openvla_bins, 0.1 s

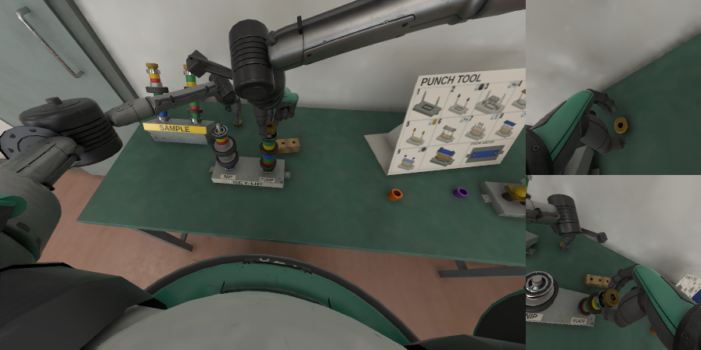R 15 -118 430, 1 53 85, 38 -79 49, 37, tips 16 21 124, 24 73 125, 6 72 125, -10 41 60, -22 40 55. L -104 -237 712, 1 52 85, 8 85 -52, 50, tips 15 -14 124, 24 -79 125, 6 -79 125, -10 -40 66, -21 -39 59. Base. Head 8 55. Camera 526, -1 -52 -85

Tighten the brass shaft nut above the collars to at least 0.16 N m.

128 128 128 128 107 95 97 128 128 128 128 127 128 128 128 128 128 128 129 128 128 128 128 128 128 128 128 128 134 128 128 128 128 128 128 128 128 128 128 128 128 128 128 128 128 128 128 128 128
